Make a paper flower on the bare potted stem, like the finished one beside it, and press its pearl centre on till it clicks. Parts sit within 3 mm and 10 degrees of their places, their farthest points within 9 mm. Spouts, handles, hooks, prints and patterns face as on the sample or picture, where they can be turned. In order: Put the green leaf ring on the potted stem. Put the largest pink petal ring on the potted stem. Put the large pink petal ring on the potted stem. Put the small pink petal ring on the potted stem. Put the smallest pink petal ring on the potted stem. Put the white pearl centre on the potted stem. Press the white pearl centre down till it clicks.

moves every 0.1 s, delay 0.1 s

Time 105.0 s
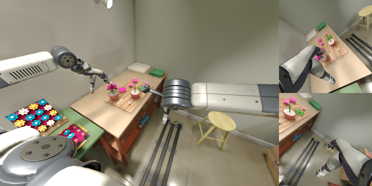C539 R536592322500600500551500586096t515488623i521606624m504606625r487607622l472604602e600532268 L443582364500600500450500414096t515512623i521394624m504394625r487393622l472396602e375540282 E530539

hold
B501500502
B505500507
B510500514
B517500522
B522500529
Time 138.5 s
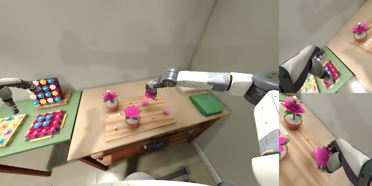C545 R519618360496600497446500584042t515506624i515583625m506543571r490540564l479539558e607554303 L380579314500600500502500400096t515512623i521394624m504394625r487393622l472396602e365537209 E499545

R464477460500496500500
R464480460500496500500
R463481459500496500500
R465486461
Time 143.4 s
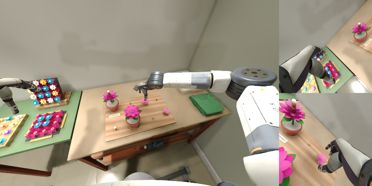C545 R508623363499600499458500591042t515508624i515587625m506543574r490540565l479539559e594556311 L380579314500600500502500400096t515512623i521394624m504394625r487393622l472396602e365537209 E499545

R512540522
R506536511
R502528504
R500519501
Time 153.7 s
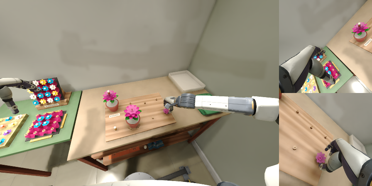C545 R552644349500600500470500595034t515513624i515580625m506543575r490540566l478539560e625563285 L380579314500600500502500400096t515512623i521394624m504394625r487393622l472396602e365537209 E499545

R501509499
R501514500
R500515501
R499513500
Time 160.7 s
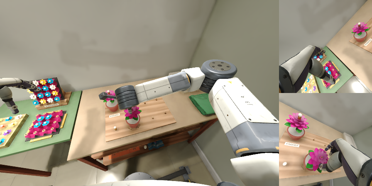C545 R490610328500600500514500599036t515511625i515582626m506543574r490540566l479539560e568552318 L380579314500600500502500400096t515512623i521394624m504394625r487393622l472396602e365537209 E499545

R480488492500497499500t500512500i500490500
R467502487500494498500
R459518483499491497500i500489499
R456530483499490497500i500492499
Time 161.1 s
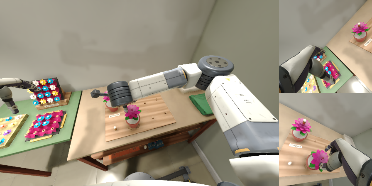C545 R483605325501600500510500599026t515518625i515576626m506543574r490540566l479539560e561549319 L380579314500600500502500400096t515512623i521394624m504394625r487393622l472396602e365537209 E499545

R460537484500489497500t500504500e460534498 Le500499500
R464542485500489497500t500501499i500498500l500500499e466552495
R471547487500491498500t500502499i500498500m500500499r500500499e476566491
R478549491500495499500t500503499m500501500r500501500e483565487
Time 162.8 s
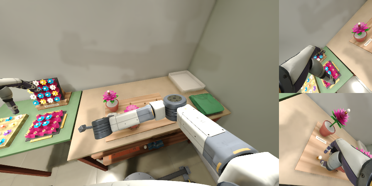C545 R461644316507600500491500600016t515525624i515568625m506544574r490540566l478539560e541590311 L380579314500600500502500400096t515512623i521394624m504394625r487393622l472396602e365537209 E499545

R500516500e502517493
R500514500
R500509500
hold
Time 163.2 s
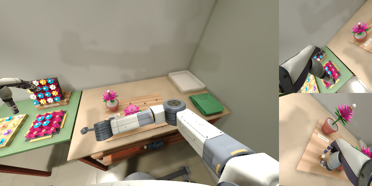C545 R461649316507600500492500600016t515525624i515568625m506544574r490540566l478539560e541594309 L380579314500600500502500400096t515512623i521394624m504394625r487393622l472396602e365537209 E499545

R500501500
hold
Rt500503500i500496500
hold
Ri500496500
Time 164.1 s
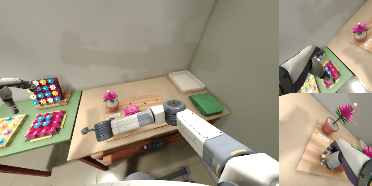C545 R461649316507600500491500600008t515530624i516562625m506544574r490540566l478539560e541594309 L380579314500600500502500400096t515512623i521394624m504394625r487393622l472396602e365537209 E499545

Ri501495500
Rt500503500i501495500
Rt500502500i501497499
Rt501507498i501493497m500500497r500500498l501500498
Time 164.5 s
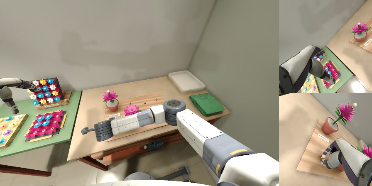C545 R461649316507600501491500600005t515531624i516559626m506544574r490540566l478539560e541594309 L380579314500600500502500400096t515512623i521394624m504394625r487393622l472396602e365537209 E499545

Rt501510497i502489496r500500497
Rm500500497l501500497
Rt501511497m500500497r500500497l501500497
Rm500500497r500500497
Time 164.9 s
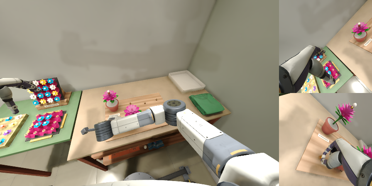C545 R461649316507600501491500600004t515532624i517558625m507544571r490540563l479539557e541594309 L380579314500600500502500400096t515512623i521394624m504394625r487393622l472396602e365537209 E499545

Rm500500497r500500497l500500498
Rm500500497r500500497l500500498
hold
R500497500m500500497r500501497l500501498
R500492500
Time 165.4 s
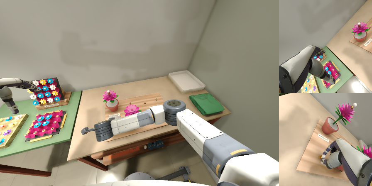C545 R461649316507600500491500600004t515532624i517558625m507544567r490540559l479539554e541594309 L380579314500600500502500400096t515512623i521394624m504394625r487393622l472396602e365537209 E499545

R500481500m500500497r500501498l500501498
R500470500
R501457501t502511497m500501498r499501498l500501499e501482508
R502447502e501470512
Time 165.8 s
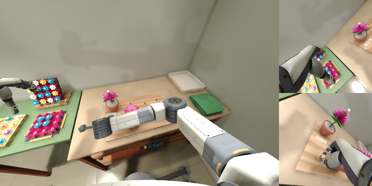C545 R461641316507600501491500600004t515532624i517558625m507544564r490541557l479541552e541591310 L380579314500600500502500400096t515512623i521394624m504394625r487393622l472396602e365537209 E499545

R505442503e502451517
R507441503e502437518
R510442504e506437514
R511443505e511435510
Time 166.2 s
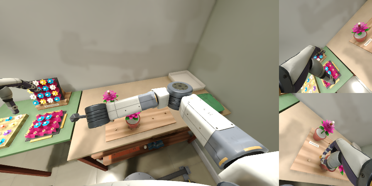C545 R463619317507600501491500600004t516532624i517558625m507545563r490542556l478541551e542574316 L380579314500600500502500400096t515512623i521394624m504394625r487393622l472396602e365537209 E499545

R515443506e515430505
R518444507e521428500
R522446509e528431495
R526451511e532447493
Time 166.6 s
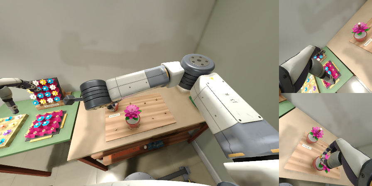C545 R470596320507600501491500600004t516532624i517558625m507545563r490542556l478541551e547547318 L380579314500600500502500400096t515512623i521394624m504394625r487393622l472396602e365537209 E499545

R531461513499500500500
R535474515
R534497515
R530518513
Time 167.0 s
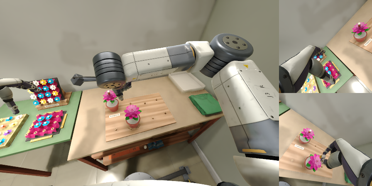C545 R484583326507600500491500600004t516532624i517558625m507545563r490542556l478541551e565533316 L380579314500600500502500400096t515512623i521394624m504394625r487393622l472396602e365537209 E499545

R521538509
R514547506
R506546503
R503538501
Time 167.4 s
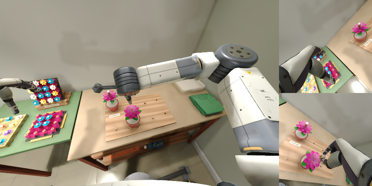C545 R490599328507600500491501600004t516532624i517558625m507545563r490542556l478541551e571542317 L380579314500600500502500400096t515512623i521394624m504394625r487393622l472396602e365537209 E499545

R501525500
R500516499
R500507500
hold
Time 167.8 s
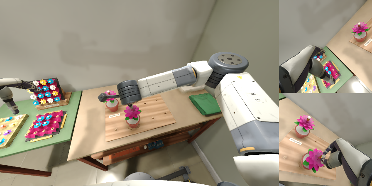C545 R490607328507600500491501600004t516532624i517558625m507545563r490542556l478541551e571546318 L380579314500600500502500400096t515512623i521394624m504394625r487393622l472396602e365537209 E499545

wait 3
R500501500
R501503500
R501505500
R500505500t503511497r500501500l500501499
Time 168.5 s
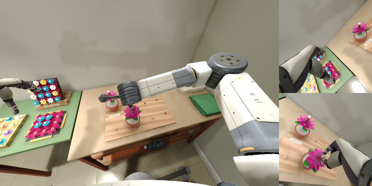C545 R491608328507600500491501600004t516532624i517558625m507545563r490542556l478541551e571547318 L380579314500600500502500400096t515512623i521394624m504394625r487393622l472396602e365537209 E499545

R500504500
R500504500
R500504500
R500504500
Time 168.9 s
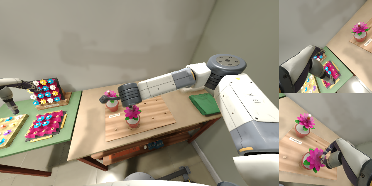C545 R491609328507600500491501600004t518532624i517558625m507545563r490543556l478542551e571547318 L380579314500600500502500400096t515512623i521394624m504394625r487393622l472396602e365537209 E499545

R500503500
hold
hold
hold
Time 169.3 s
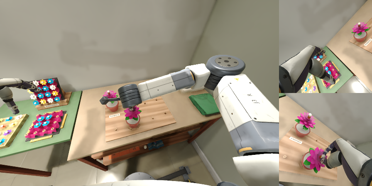C545 R491610328507600500491501600004t518532624i517558625m507545563r490543556l478542551e571548318 L380579314500600500502500400096t515512623i521394624m504394625r487393622l472396602e365537209 E499545

Rt500505498i500495498
Rt500499500i500499500
Rt500498500i500502500
Rt500496500i500504500
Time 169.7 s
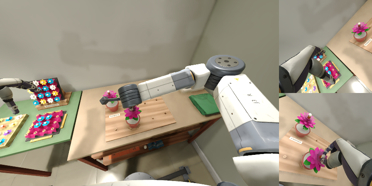C545 R491610328507600500491501600006t517531624i516559626m507545563r490543556l478542551e571548318 L380579314500600500502500400096t515512623i521394624m504394625r487393622l472396602e365537209 E499545

Rt500494500i500508500m500500502r500499502l500499501
Rt499494500i499508500m500500504r500499504l501497503
Rt498498500i499505500m500500506l501498506
Rm500500506r500499507l501499504
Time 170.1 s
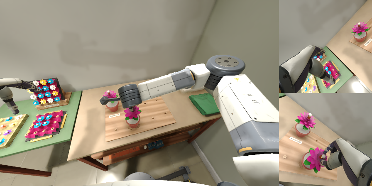C545 R491610328507600500491501600016t517525624i516567626m507545566r490542559l478540553e571548318 L380579314500600500502500400096t515512623i521394624m504394625r487393622l472396602e365537209 E499545

Ri499500500m500500506r500499505l500500502
Rm500500502r500499504l500500502
Rm500500502r500500502
Rm499500502r500500502
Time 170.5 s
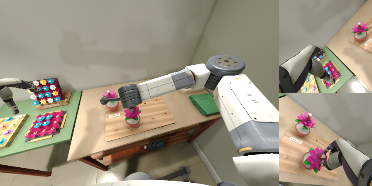C545 R491610328507600500491501600015t515526624i515568626m507545571r490540564l478540557e571548318 L380579314500600500502500400096t515512623i521394624m504394625r487393622l472396602e365537209 E499545

Rl500500502
R500499500
R500495500501500501500m500499501
R500490500503499501500l501500501
R501488498508499503500
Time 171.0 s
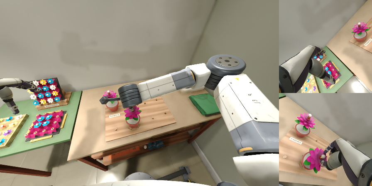C545 R491609328506600502491499600015t515526624i515568626m506544574r490541566l478540559e571547317 L380579314500600500502500400096t515512623i521394624m504394625r487393622l472396602e365537209 E499545

R501489497513500505500l501499501
R501490496514500506500
R501491497512500506500
hold
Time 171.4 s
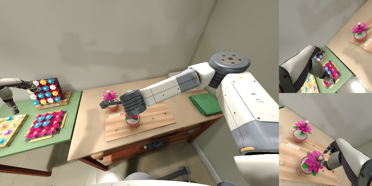C545 R491605328500599517491483598015t515526624i515568626m506543574r490540566l479539560e572545317 L380579314500600500502500400096t515512623i521394624m504394625r487393622l472396602e365537209 E499545

R500499499503500501500
hold
hold
hold
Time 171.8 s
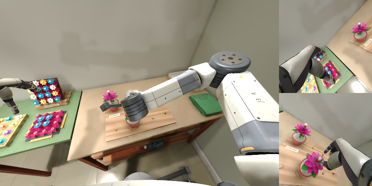C545 R491604328498598521491479597015t515526624i515568626m506543574r490540566l479539560e572545317 L380579314500600500502500400096t515512623i521394624m504394625r487393622l472396602e365537209 E499545

Rt504502501i500503500m500500501
Rt527515498i500521500m500500514r500499504l500500501
Rt547534485i501550491m498529546r498509534l499500514
Rt547551468i508562479m496582545r494551554l492522540
Rt522559457i510550476m499602516r493595533l483564537
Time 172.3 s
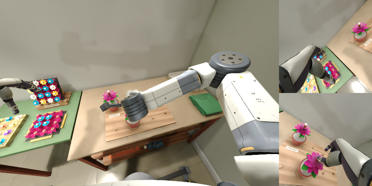C545 R491604328498598521491479597016t552546619i515601623m505552606r490541586l478538568e572545317 L380579314500600500502500400096t515512623i521394624m504394625r487393622l472396602e365537209 E499545

Rt496549462m501580487r493596499l480579514
Rt486531475i505510492r498560477l486563487
Rt491511491i501499501m500508494l496523487
Rt497495504i495478517m499479513r501499500l500506494
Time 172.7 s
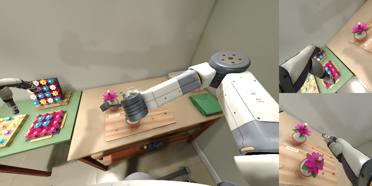C545 R491604328498598521491479597026t559602574i525639602m505647608r482642601l459617591e572545317 L380579314500600500502500400096t515512623i521394624m504394625r487393622l472396602e365537209 E499545

Rt495479513i491445527m499432515r503451521l501486509
Rt485465514i492422520m501403483r506408503l510444510
Rt472456504i497431507m503421455r507407465l517423483
Rt471462496m502462453r505444451l515438461
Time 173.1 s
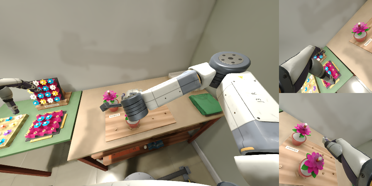C545 R491604328498598521491479597000t548579588i516576629m505563612r486573616l465583603e572545317 L380579314500600500502500400096t515512623i521394624m504394625r487393622l472396602e365537209 E499545

Rt479474494i501484496m501492476l511474460
Rt490488496i500496499m500499492l504497481
Rr500499494l501500494
R500501500t497497498i500498500r500500495
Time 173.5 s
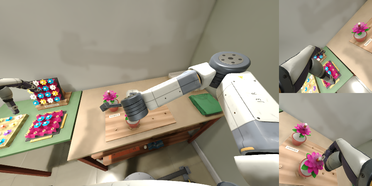C545 R491604328498598521491479597000t524547582i517550625m506544575r490540571l478538561e572545317 L380579314500600500502500400096t515512623i521394624m504394625r487393622l472396602e365537209 E499545

R501504500t498498499i500498499
R501507499
R500508499t499499499
R500509499i500499500
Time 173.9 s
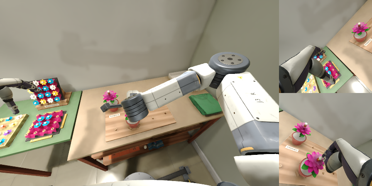C545 R491606327498598521491479597000t521545581i517548624m506544574r490540567l478538559e572546317 L380579314500600500502500400096t515512623i521394624m504394625r487393622l472396602e365537209 E499545

R500509500i500498500
R500509500
R500511499i500499500
R501512499
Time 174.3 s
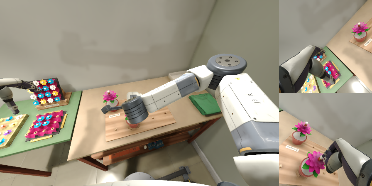C545 R491607328498598522492478597000t521544580i517548625m506544574r490540567l478538559e571547318 L380579314500600500502500400096t515512623i521394624m504394625r487393622l472396602e365537209 E499545

hold
hold
hold
hold
hold
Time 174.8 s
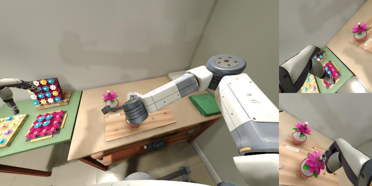C545 R491608328497597523492477597000t521544580i517547624m506544574r490540567l478538559e571547318 L380579314500600500502500400096t515512623i521394624m504394625r487393622l472396602e365537210 E499545

R501513499
R501516499
R501518499i500501500
R501520499
hold
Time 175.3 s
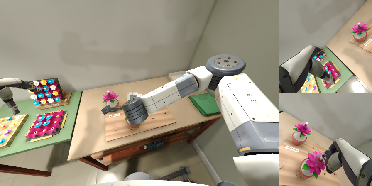C545 R490608328497597523492477597000t521544580i517547624m506544574r490540567l478538559e571548318 L380579314500600500502500400096t515512623i521394624m504394625r487393622l472396602e365537210 E499545

Ri500502501
hold
hold
R501514500
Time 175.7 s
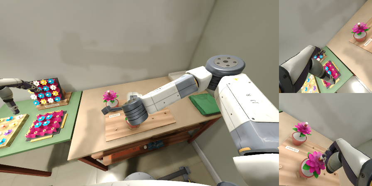C545 R490608328497597523492476597000t521544580i517549625m506544574r490540567l478538559e571548319 L380579314500600500502500400096t515512623i521394624m504394625r487393622l472396602e365537210 E499545

R501508500
R501496501i500499500
R502483500
R509469497
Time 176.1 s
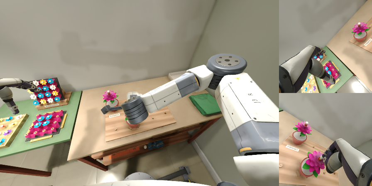C545 R491606327498598521491479597000t521544580i517549625m506544574r490540567l478538559e571547317 L380579314500600500502500400096t515512623i521394624m504394625r487393622l472396602e365537209 E499545

R517461492
R526465489
R529474488
R525486490
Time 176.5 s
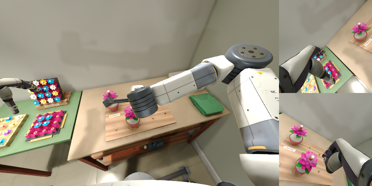C545 R498593324498598521491479597000t521544580i517548625m506544574r490540567l478538559e578539315 L380579314500600500502500400096t515512623i521394624m504394625r487393622l472396602e365537209 E499545

R517492494
R508497497
hold
hold
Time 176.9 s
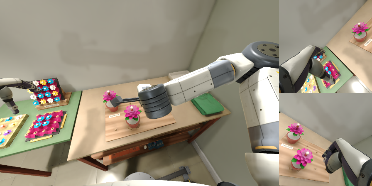C545 R504590322498598521491479597000t521544580i517548625m506544574r490540567l478538559e586536312 L380579314500600500502500400096t515512623i521394624m504394625r487393622l472396602e365537209 E499545

hold
hold
hold
hold
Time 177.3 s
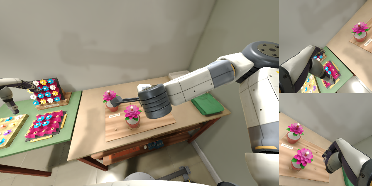C545 R504590322498598521491479597000t521544580i517548625m506544574r490540567l478538559e586536312 L380579314500600500502500400096t515512623i521394624m504394625r487393622l472396602e365537209 E499545

hold
hold
hold
hold
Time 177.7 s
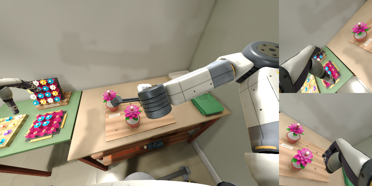C545 R504590322498598521491479597000t521544580i517548625m506544574r490540567l478538559e586536312 L380579314500600500502500400096t515512623i521394624m504394625r487393622l472396602e365537209 E499545

done
